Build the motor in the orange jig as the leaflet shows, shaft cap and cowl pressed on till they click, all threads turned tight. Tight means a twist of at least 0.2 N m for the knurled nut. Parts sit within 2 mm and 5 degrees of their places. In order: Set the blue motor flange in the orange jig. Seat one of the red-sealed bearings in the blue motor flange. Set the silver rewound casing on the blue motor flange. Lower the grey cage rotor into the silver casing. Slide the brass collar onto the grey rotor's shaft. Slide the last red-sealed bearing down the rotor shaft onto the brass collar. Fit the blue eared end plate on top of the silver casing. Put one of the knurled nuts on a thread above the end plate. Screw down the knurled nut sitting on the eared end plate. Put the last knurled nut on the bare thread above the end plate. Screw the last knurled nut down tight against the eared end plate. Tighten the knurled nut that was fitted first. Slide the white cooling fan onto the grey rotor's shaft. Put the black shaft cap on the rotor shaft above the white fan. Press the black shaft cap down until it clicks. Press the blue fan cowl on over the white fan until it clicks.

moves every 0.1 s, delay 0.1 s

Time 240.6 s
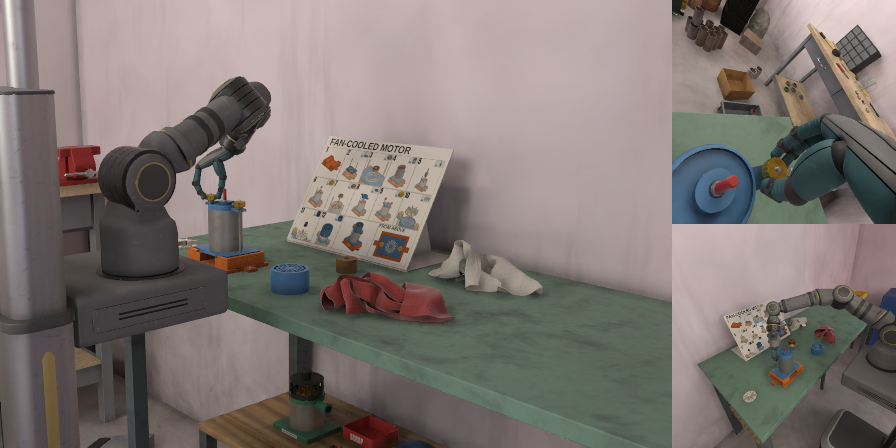C512 R428574716502600499402503522021t512521605i521554605m505556605e454517635

R501499499501561500500t501514496i499495498m500493498
R501500499501562500500t502517495i499492498m500491497
R501501499501562500500
R501501498500560500500
R501500498501557500500t503515496
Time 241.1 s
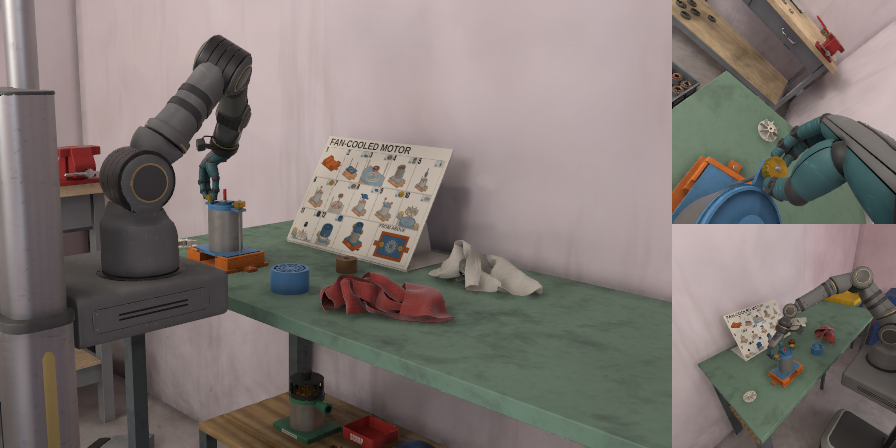C512 R428574716501600497455503589018t511524604i520554605m506554605e446498622

R501499498501555500500
R501499499501555500500
R501499499501556500500
R501498499501559499500
R501498500500561498500
